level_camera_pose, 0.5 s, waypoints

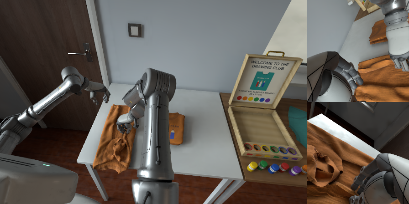R -134 841 607, 7 100 -1, -97 7 23, 8, tips 17 38 135, 25 65 135, 6 62 136, -11 60 132. L -277 699 713, 0 100 0, -87 0 -49, 32, tips 15 -26 134, 25 -75 136, 6 -75 135, -11 -75 132. Base. Camera 863, 3 70 72, 100 -4 0
R466710402507600499403507523008t500500500i500500500m500500500r500500500 L431675428500600500413500451032t500500500i500500500m500500500r500500500 B500500500

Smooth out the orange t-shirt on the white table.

R465710402507600499403507523000t502509500i500490500m500489500r500492499 Lt500501500r500501500
